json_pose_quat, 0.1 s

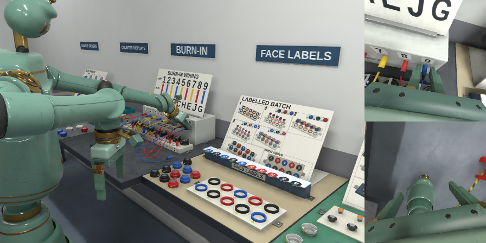R 284 -369 157, -1 0 -100, -54 -84 0, 110. L 736 215 96, 67 24 -70, 34 -94 0, 21. Base. Camera 206 -1095 528, 34 90 -28, 93 -36 -1
{"right": {"position": [0.284, -0.369, 0.157], "rotation": [0.001, -0.960, 0.279, 0.005], "gripper": 0.110}, "left": {"position": [0.736, 0.215, 0.096], "rotation": [0.068, -0.908, -0.161, -0.380], "gripper": 0.021}, "base": [0.000, 0.000, 0.000]}

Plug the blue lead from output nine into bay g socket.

{"left": {"position": [0.732, 0.214, 0.100], "rotation": [0.067, -0.908, -0.160, -0.380]}}
